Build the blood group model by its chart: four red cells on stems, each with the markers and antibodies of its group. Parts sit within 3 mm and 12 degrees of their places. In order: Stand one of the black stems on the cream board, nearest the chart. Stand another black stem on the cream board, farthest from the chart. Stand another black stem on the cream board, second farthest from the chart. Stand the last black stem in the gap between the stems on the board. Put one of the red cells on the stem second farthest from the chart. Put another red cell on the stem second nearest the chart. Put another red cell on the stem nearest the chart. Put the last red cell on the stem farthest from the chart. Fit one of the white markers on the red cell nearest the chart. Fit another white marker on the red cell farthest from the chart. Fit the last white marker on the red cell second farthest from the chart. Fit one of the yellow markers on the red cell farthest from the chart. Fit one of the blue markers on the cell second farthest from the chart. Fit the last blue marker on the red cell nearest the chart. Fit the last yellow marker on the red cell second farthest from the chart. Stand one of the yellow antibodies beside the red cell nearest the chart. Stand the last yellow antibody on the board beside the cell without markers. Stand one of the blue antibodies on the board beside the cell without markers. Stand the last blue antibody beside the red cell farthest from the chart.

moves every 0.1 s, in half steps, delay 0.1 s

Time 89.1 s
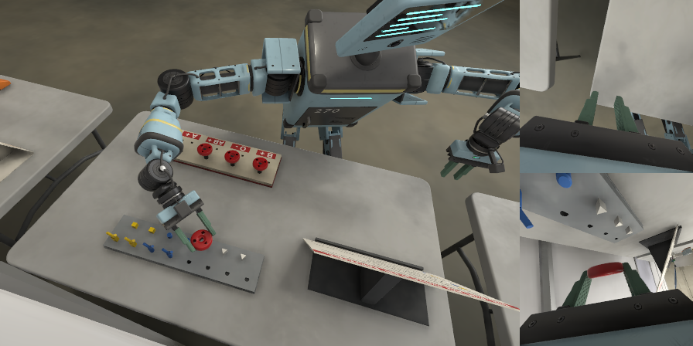C553 R470666321558553438573500568056e440624432 L662658375500600500404500529030e722606422

B502504419
B502504419
B502504418
B502504419
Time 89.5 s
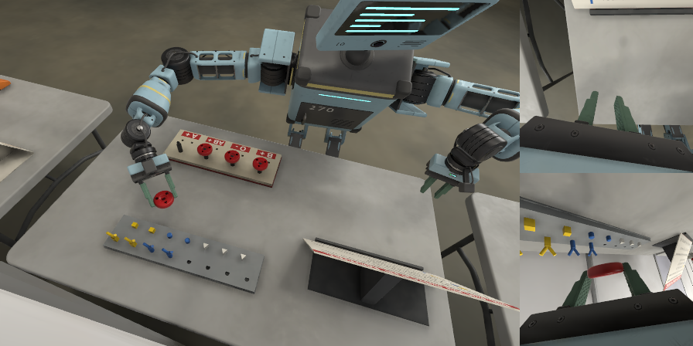C553 R438666352541553426588500548056e436624467 L637658358500600500414500551030e707606388

B502503420
B502503422
B502503425
B502503428
